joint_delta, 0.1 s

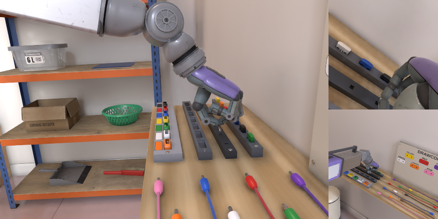R joints -21 75 166 -11 -41 19, 734 258 26, -4 0 -100, 99 15 -4, 0, tips 17 41 103, 20 53 102, 7 34 76, -8 29 68, -18 31 62. Torso joints 697. Base. Camera 740 -242 212, -22 94 -28, 98 21 -5

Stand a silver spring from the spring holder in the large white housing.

R500498501499502501500t500502499i500499499m500500501r500500499l501500501 B500500500
